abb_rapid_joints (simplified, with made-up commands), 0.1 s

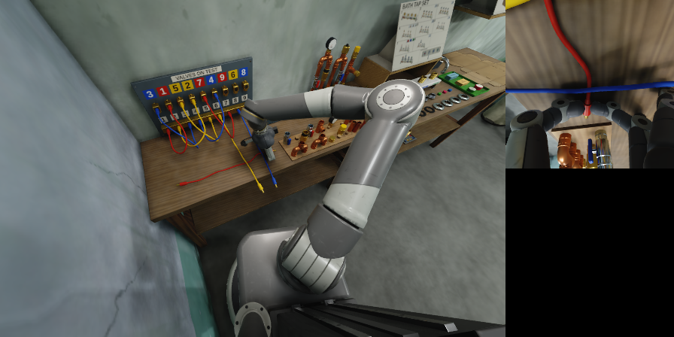R joints 46 57 75 115 -105 91 30, 563 3 6, 10 -29 -95, 99 13 7, 7, tips 0 -20 157, 30 119 162, 0 10 159, -30 98 175. Torso joints 634. Base. Camera 11 148 691, 56 -6 -83, -11 -99 0
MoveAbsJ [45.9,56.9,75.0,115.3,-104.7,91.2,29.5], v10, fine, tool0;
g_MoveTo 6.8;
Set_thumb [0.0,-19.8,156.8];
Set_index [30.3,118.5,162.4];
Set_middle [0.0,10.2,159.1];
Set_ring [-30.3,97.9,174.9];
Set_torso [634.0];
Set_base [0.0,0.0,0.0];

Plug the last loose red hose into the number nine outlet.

MoveAbsJ [46.0,55.3,75.7,114.7,-102.8,92.4,27.5], v80, fine, tool0;
g_MoveTo 0.0;
Set_thumb [0.0,-8.0,150.8];
Set_index [30.3,110.5,168.4];
Set_middle [0.0,-7.1,148.1];
Set_ring [-30.3,94.9,175.9];
Set_base [0.2,0.0,0.0];
